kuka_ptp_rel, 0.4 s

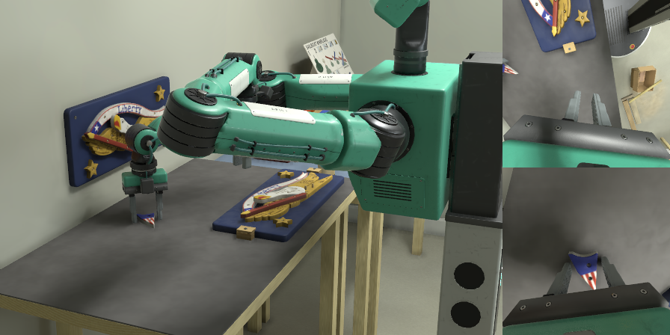R joints 89 -7 -109 47 -77 76 102, 698 99 13, -2 1 -100, -75 -66 1, 55. L joints 112 54 -90 135 111 -93 -33, 379 199 231, 0 0 -100, -90 43 0, 21. Torso joints 610. Base. Camera -252 1619 715, 37 -88 -31, -92 -39 0

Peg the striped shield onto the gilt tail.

R: PTP_REL {A1 0.05, A2 0.13, A3 -0.07, A4 0.40, A5 -0.12, A6 -0.19, A7 0.29}
R: GRIP(18.9)
